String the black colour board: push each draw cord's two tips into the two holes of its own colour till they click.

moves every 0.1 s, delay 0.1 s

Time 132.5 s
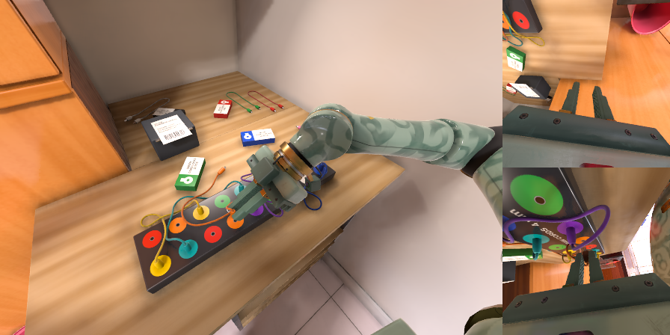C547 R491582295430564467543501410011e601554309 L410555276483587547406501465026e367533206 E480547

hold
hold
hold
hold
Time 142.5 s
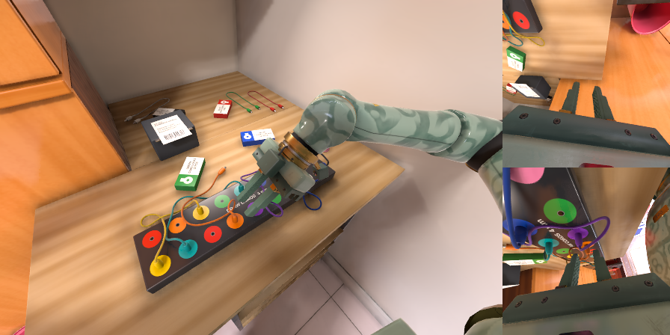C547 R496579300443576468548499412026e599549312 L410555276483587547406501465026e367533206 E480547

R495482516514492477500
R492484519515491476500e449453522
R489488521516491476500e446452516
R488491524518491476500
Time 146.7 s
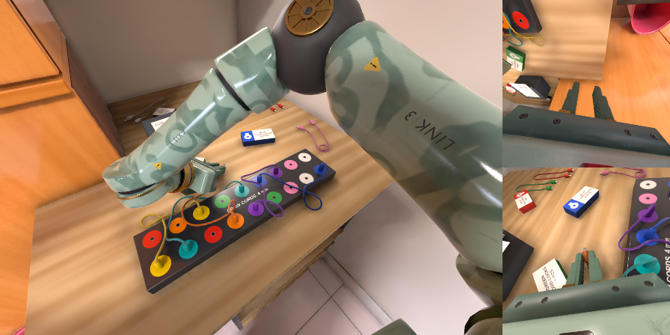C547 R479588331542564564586495449010e516513306 L410555276483587547406501465026e368533206 E480547

R495471488480496491500
R494472484476495492500
R492475481474493494500
R491480478472491495500
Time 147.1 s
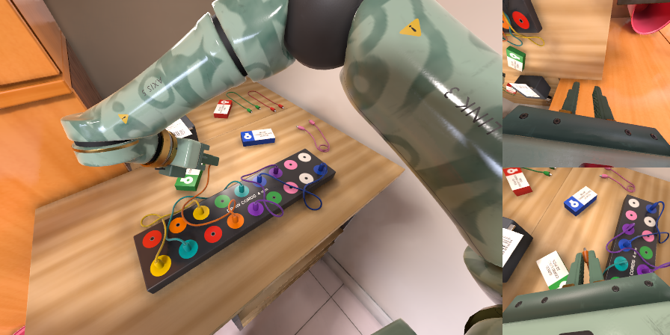C547 R476577325546577544587470462010e517506304 L410555276483587547406501465026e367533206 E480547

R491485477472490497500
R491489477472489498500
R491493478473488500500
R490497478473488501500
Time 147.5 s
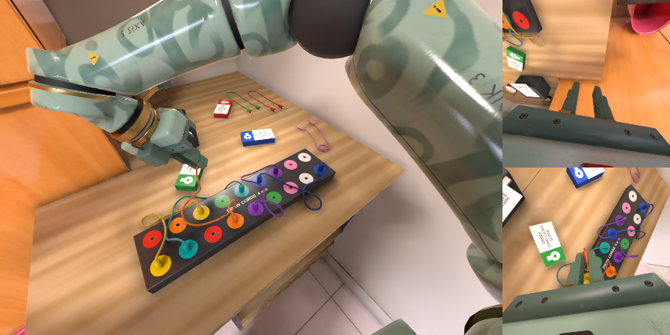C547 R472572315543588517590457492010e518505304 L410555276483587547406501465026e368533206 E480547

R491499478472488502500
R491500478473487503500
R491501478473487505500
R491502478474487505500
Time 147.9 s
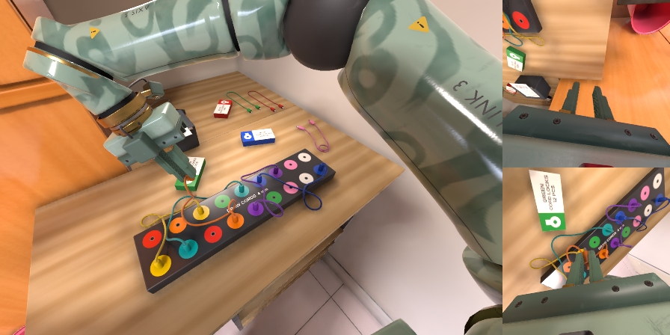C547 R468572306539591489590465525010e518509306 L410555276483587547406501465026e368533206 E480547

R491503478474487506500
R491505479474487507500
R493507481476488507500
R494508483479490507500
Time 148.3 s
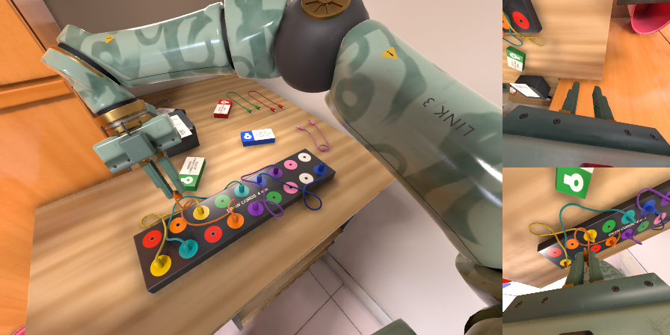C547 R464573297535585462585487551010e516517308 L410555276483587547406501465026e368533205 E480547

R494513485485493505500
R495517488489495502500
R498518493494498500500
R500514498498500499500
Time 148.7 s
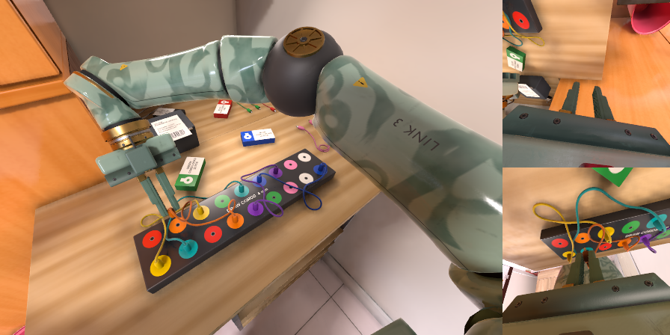C547 R462580293535579450581501558010e514524308 L410555276483587547406501465026e368533206 E480547

R501507500
R500502500500500500500
hold
hold
hold
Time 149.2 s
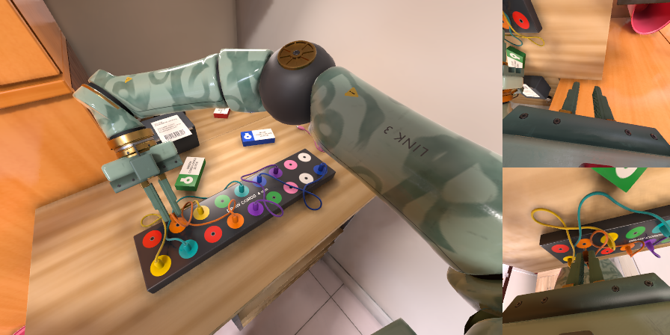C547 R462582293535579449582500558010e513526308 L410555276483587547406501465026e368533205 E480547

R500502499500500499500
R500505499500500498500
R500506499
R500504499501500499500
R501503499
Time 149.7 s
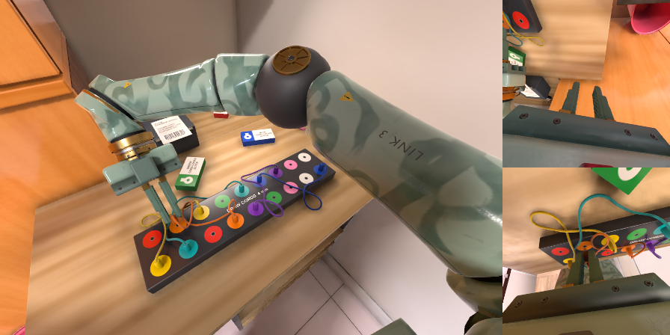C547 R462584293537578449582499558010e512527307 L410555276483587547406501465026e368533205 E480547

R501503499
R501505500
R501507500
R501508500
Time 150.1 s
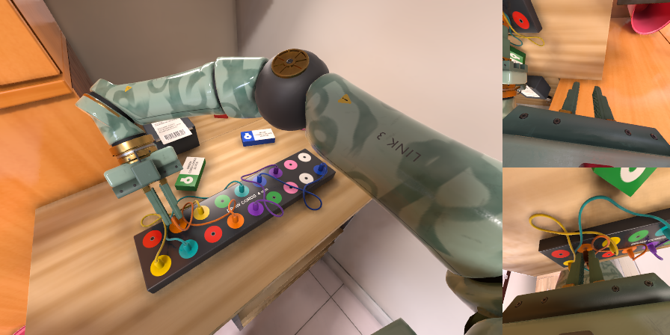C547 R462585293537578450582499558010e512528308 L410555276483587547406501465026e368533206 E480547

R501509500501499501500
R501510500
R501510500
R501508500502500500500
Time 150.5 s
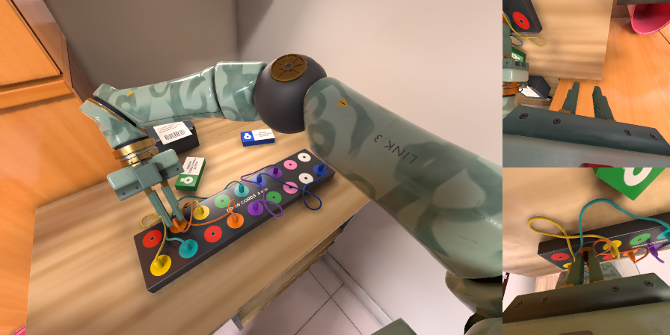C547 R462587293537578450581499558010e512529308 L410556276483587547406501465026e367533206 E480547

R501507500502500500500
R500504500501500500500
R500502500
R500500500
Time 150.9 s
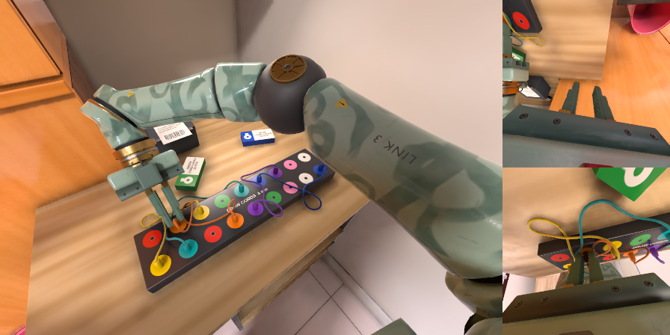C547 R462587292537578450581499558010e511529308 L410556276483587547406501465026e367533206 E480547

R500498500500500500500
hold
hold
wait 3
R500498500500500500512
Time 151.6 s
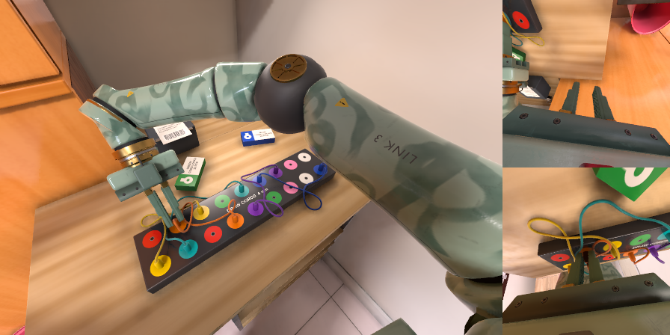C547 R462587292537578450581499558010e512529307 L410555276483587547406501465026e368533205 E480547

hold
hold
hold
R498494502500500500504
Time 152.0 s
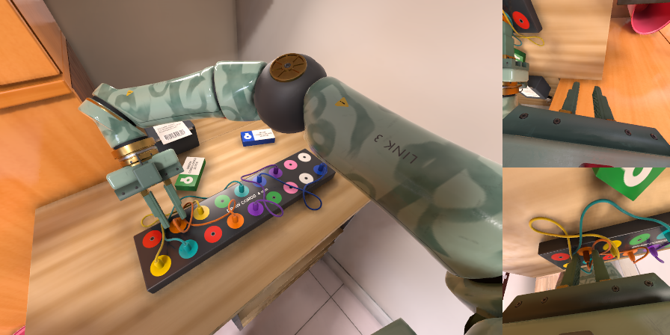C547 R462586293537578450581499558022e512529307 L410555276483587547406501465026e368533206 E480547

R494484508
R494471506
R498461497
R502455489
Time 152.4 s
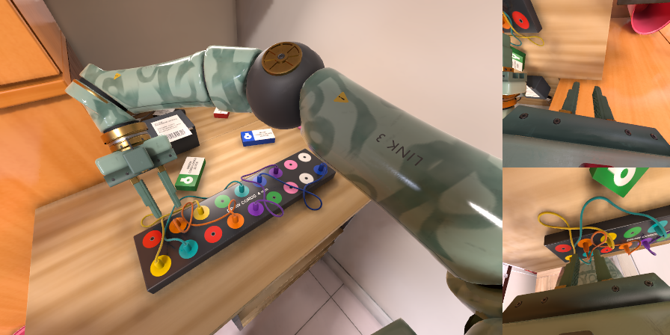C547 R460575294537578450581499558026e510522304 L410555276483587547406501465026e368533205 E480547

R506453482
R507456480500501500500
R507460481
R506466484
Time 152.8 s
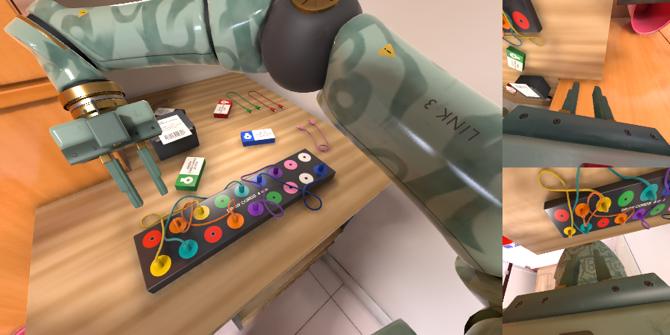C547 R463557287537578450582499558026e514510304 L410555276483587547406501465026e367533206 E480547

R505471486
R504479490
R502490495
hold
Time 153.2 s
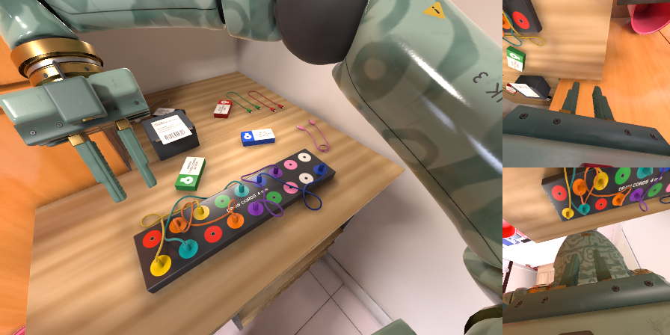C547 R464548283537578450582499558026e516505302 L410555276483587547406501465026e367533206 E480547

hold
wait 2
R501499499
R501495498e500497498 L501494499e501494499
R501486498e500489494 L501486498501500501500e502487497
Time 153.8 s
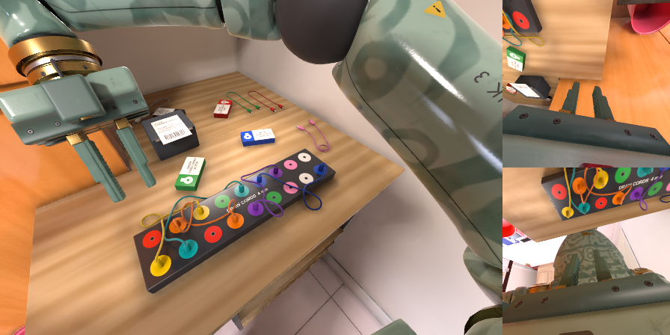C547 R464548283537578450582499558026e516505302 L410555276483587547406501465026e368532205 E480547

R501478498501500500500e499480489 L501477498e503479496
R501473498e498474485 L501472497e504475496
R501473499e497474484 L501472498e504474496
R500479500e497479487 L501479500e503478496
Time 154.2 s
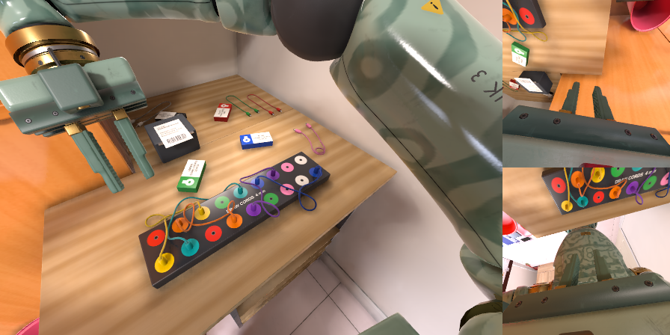C547 R463546287537579450582498558026e514503300 L408553279482586548406500465026e367530208 E480547

R500480500e497480488 L500481501e503479496
R501479500e497479487 L500480500e504479495
R501478500e496479486 L500478499e503478496
R500482500e496483488 L500482500e503481497
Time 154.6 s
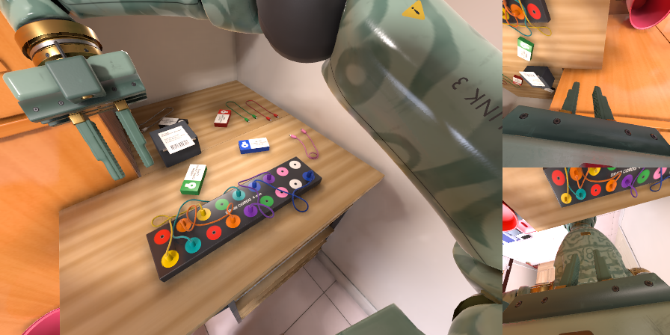C547 R461547291537578450582498558026e511503299 L407554284482586548406500465026e367530211 E480547

R500485501e496485490 L500485501e503483498
R500487501e496487491 L500488501499500500500e503484497
Re496491494 Le502489497
R500499500 L500499500
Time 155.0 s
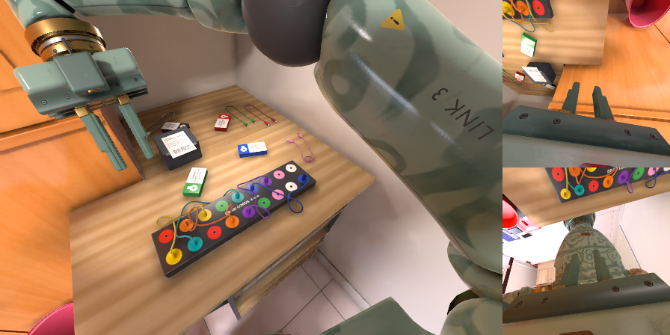C547 R460548295537578450582499558026e508505299 L405555288482587547406500465026e367531213 E480547

R500500501499500500500
hold
hold
hold
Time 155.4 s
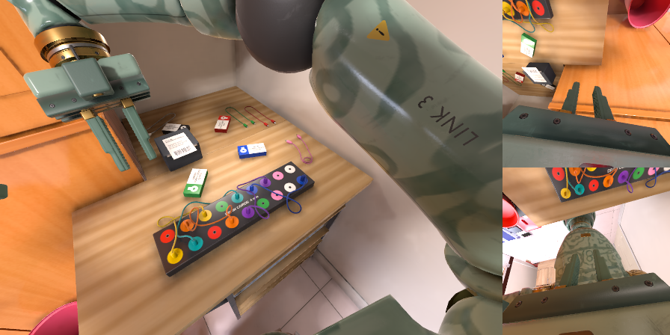C547 R459549295537578449582499558026e508506299 L405556288482587547406500465026e367531213 E480547

B500498508
B500493524
B500487542
B500482555
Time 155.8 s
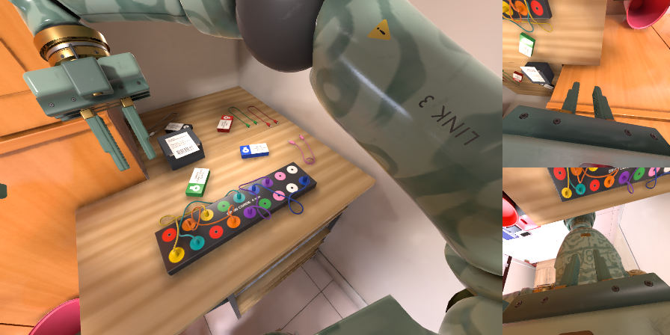C547 R459549295537578449582499558026e507506299 L405556288482587547406500465026e368531210 E480547

B501481561
B501481560
B500484551
B500489536
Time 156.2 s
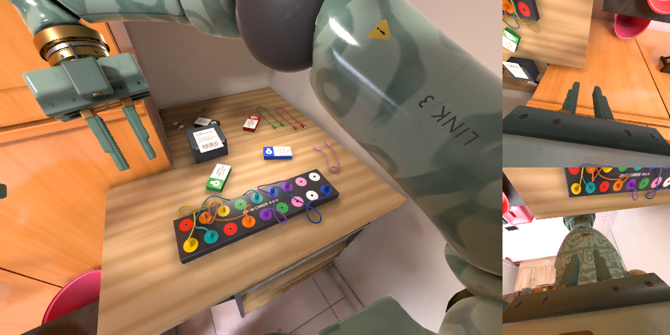C547 R459549295537578449582499558026e507506299 L405556288482587547406500465026e368532211 E480547

B500495517
hold
hold
hold
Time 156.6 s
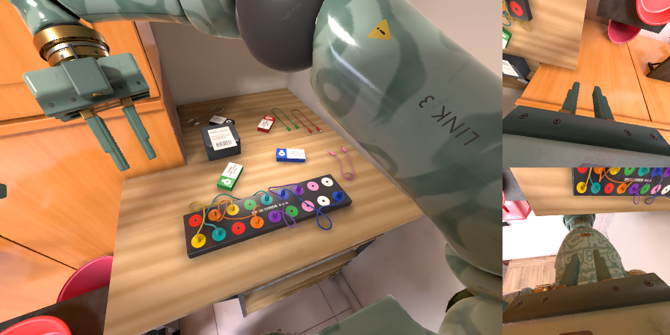C547 R459549295537578449582499558026e508506299 L405556288482587547406500465026e367531213 E480547

hold
hold
R501502500499499501500
R501505500497497502500
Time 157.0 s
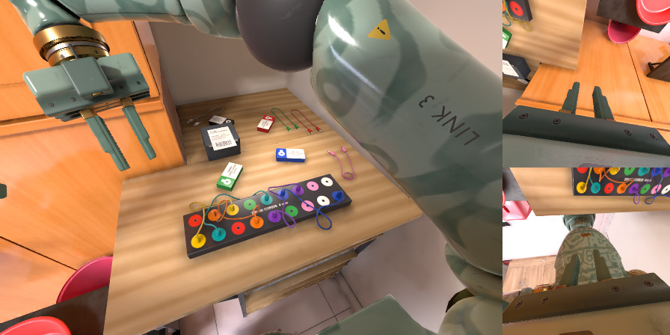C547 R459549295537578449582499558026e508506299 L405556288482587547406500465026e367531213 E480547

R501508499495495504500
R501512499493493506500e505514513
R502516499491492508500e508519518
R502519500489490511500e510524520 Le500502501
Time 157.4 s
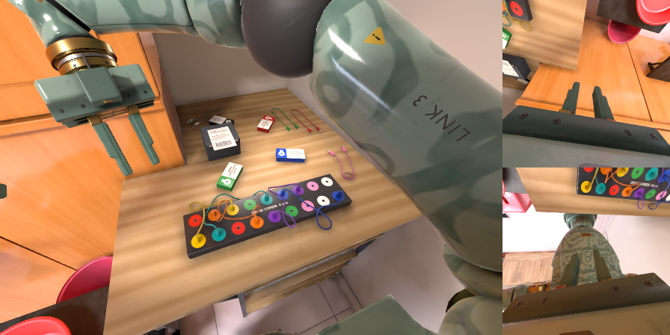C547 R460553295536576446576510564026e510511304 L405556288482587547406500465026e367532213 E480547

R501520499488489514500e511527521
R499522499487489517500e514533521
R499523501486491520500e518537522
R498523503486492523500e521542521
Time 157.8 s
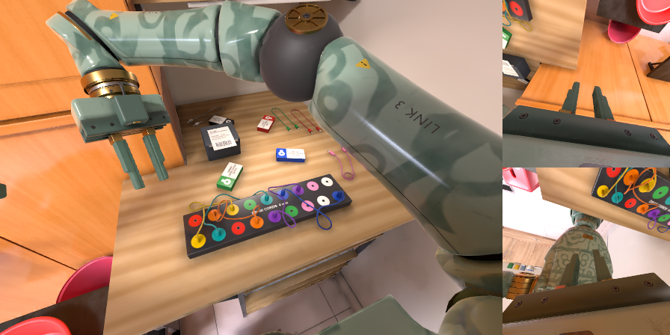C547 R460562295529572437561537570026e516525313 L405556288482586547406500465026e367532213 E480547

R497522506488494526500e524548519
R497521511489498529500e529553517
R498521517491502532500e534556514
R500521525493506533500e538558509
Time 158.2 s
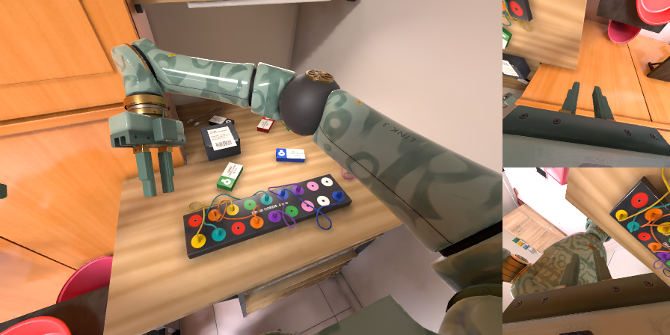C547 R459571299505566425535569563026e527547320 L405556288482587547406500465026e367532213 E480547

R503521533496511532500e540557503
R509523542500516530500e544557496
R517524550504521527500e548555489
R527527557507524524500e550552484
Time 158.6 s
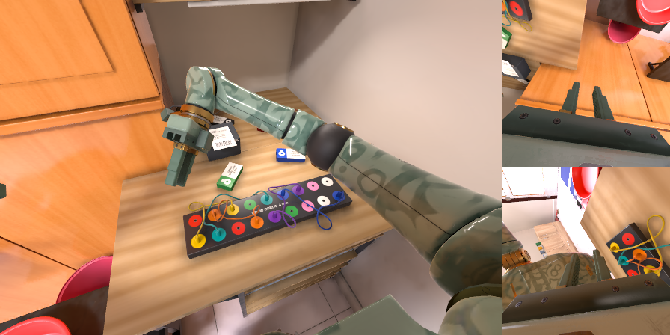C547 R461581315462556427511581557026e546570319 L405556288482587547406500465026e367532213 E480547

R540530563510527520500e552548478
R553532566514529515500e553542473
R565532565517530510500e553535469
R577531562519529504500e552528467
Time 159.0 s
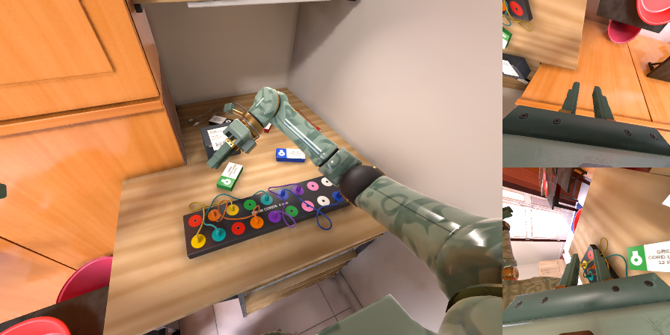C547 R480594342423551460515574565026e568588309 L405556288483587547406500465026e367532213 E480547

R585527556520528499500e549520466
R591522549520526495500e547514466
R593515541520524492500e543508467
R592508533520521489500e539503469
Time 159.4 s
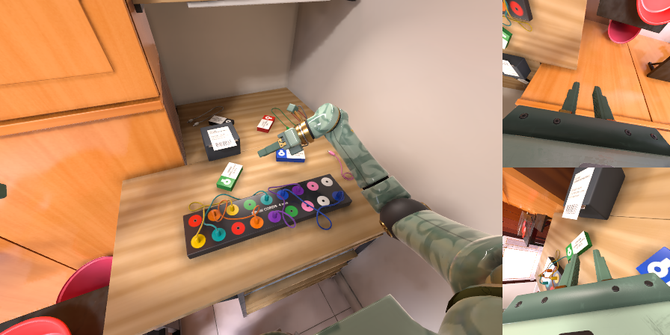C547 R516605365418557509544553572026e588594295 L405556288483587547406500465026e367532213 E480547

R588500526519519487500e536498471
R578494519517515487500e531495475
R568491514515512487500e526494479
R559488510513510488500e521494482
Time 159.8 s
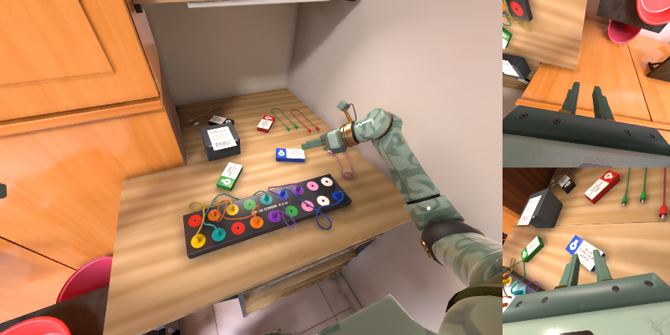C547 R552605376436563544569523568026e602593284 L405556288482587547406500465026e367532213 E480547

R547487507511508490500
R535489505508506492500
R522492503505504494500
R511495501503502497500
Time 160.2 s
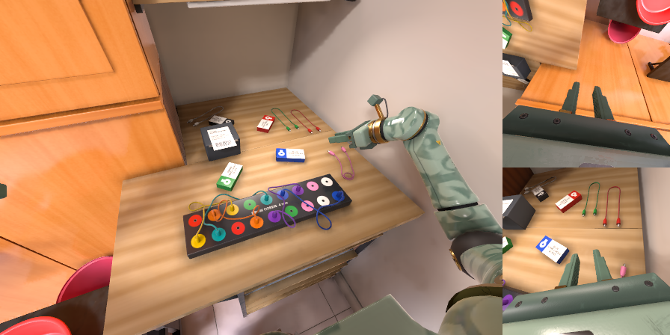C547 R570601379451563560578502562026e608590280 L405556288482587547406500465026e367532213 E480547

hold
R500500499
hold
hold
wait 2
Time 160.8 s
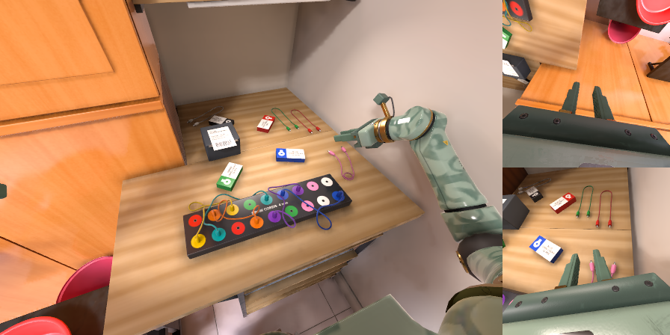C547 R572600379452563561579500561026e608591279 L405556288482587547406500465026e367532213 E480547

R499500500
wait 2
R500510500
R500521499
R500525499
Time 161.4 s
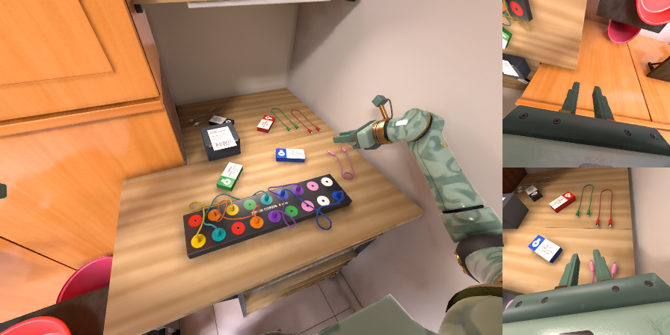C547 R572604380452563561579500561026e607592278 L405556288482587547406500465026e367532213 E480547

R500521500500500499500
R501517500
R501512499
R500506499
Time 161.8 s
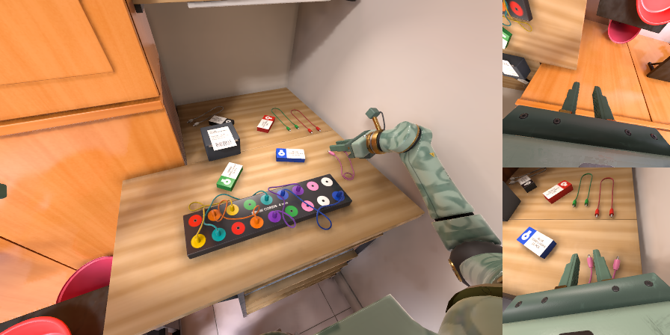C547 R572612380453563561579500561026e606595276 L405556288482587547406500465026e367532213 E480547

hold
hold
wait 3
R502506500
R503512501500500501500
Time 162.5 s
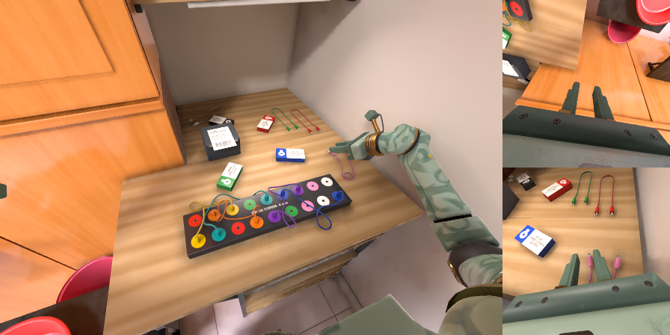C547 R572613380453563561579500561026e605595276 L405556288482587547406500465026e367532213 E480547

R502514501e493507498
R501511500
R500508500
R500505500
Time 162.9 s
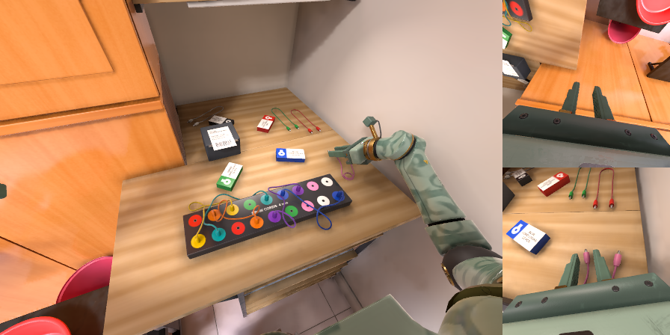C547 R573618380452563561579500561026e603597276 L405556288482587547406500465026e367532213 E480547

hold
R500501499
R500500499500500500474
hold
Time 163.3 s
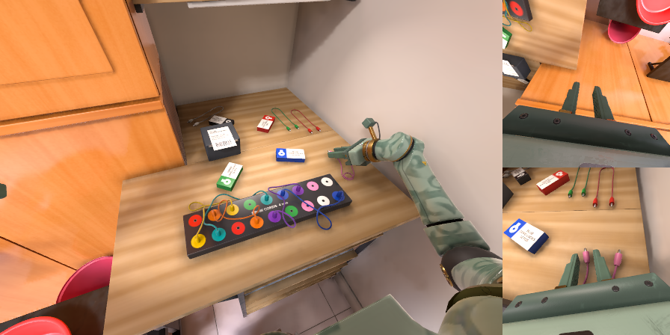C547 R573619380452563561579501561012e603597275 L405556288482587547406500465026e367532213 E480547

hold
hold
hold
hold
R499490499500500499500
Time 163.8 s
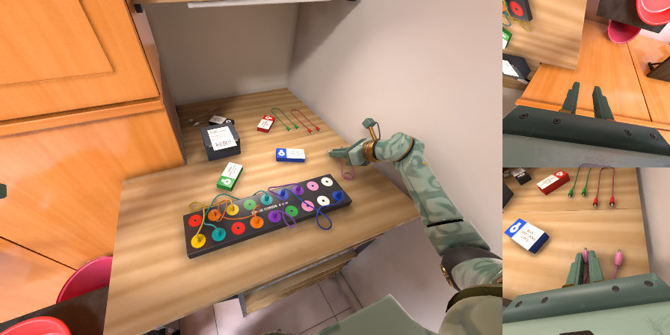C547 R573619380452563561579501561011e603597275 L405556288482587547406500465026e367532213 E480547

R497478498499499498500
R492467495496497497500
R484460490493495495500
R476456485489493491500e518465526
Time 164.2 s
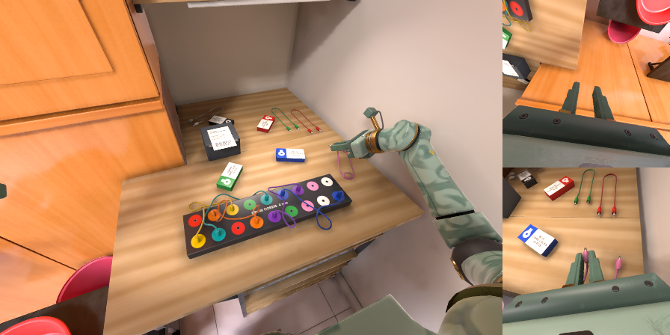C547 R569607378453568556577500564011e609590279 L405556288482587547406500465026e367532213 E480547

R469453481486491488500
R464453477485490486500
R461458474485490486500
R459462472486491485500
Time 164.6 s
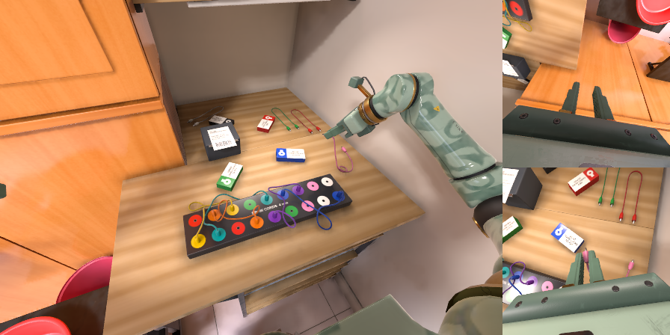C547 R554588368462586535567500574011e612571295 L405556288482587547406500465026e367532213 E480547

R456465471486491485500
R452469470487490485500
R449472469487489484500e462457542
R449476468488489483500e460448537
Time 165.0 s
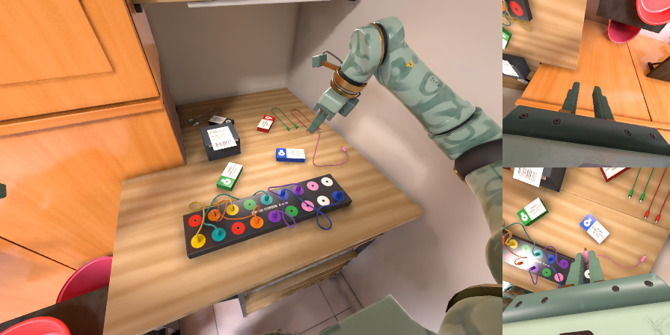C547 R535576356481597513556500583011e599554313 L405556288482587547406500465026e367532213 E480547

R450478468489490483500e455445531
R451481466490491483500e449447525
R455486465490491482500e447450518
R477503468491490482500e462465509
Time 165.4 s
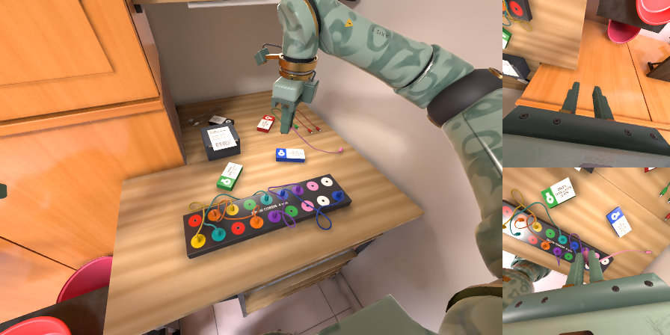C547 R515568341506600497544500590011e579532324 L405556288482587547406500465026e367532213 E480547

R505521474491490482500e483482502
R530533486492490481500
R545537497492491480500
R548538503493491480500
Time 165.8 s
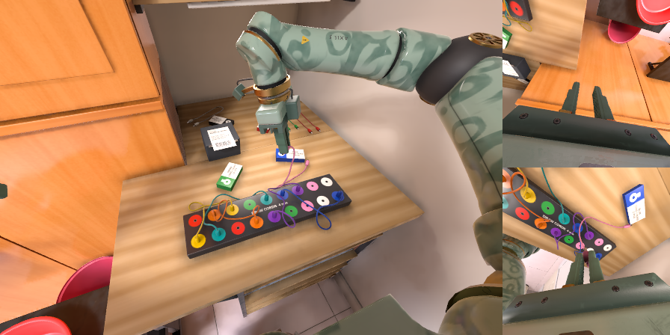C547 R524581335535593489530500595011e575528324 L405556288482587547406500465026e367532213 E480547

R546537505495491481500e503498499
R539536505496492484500
R531534503497493487500
R521532502498495491500
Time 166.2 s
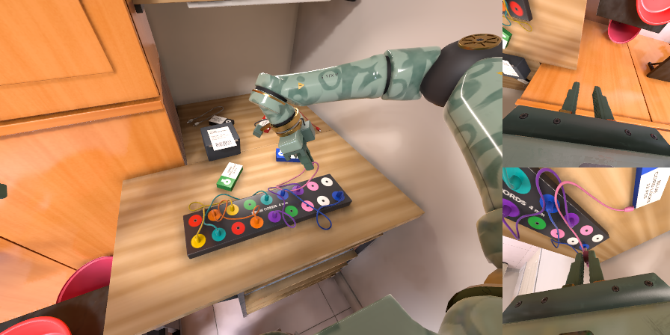C547 R541596337557581488519501598011e576529324 L405556288482587547406500465026e367532213 E480547

R512528501500497495500
R505522501500499498500
R502517500
R500509500
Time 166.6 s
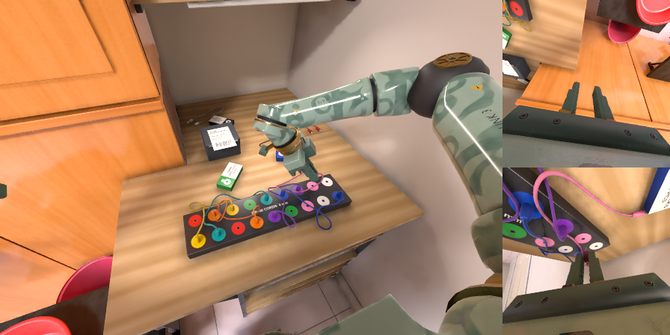C547 R544606338562578489517500599011e574534325 L405556288482587547406500465026e367532213 E480547

hold
hold
R500499499
hold
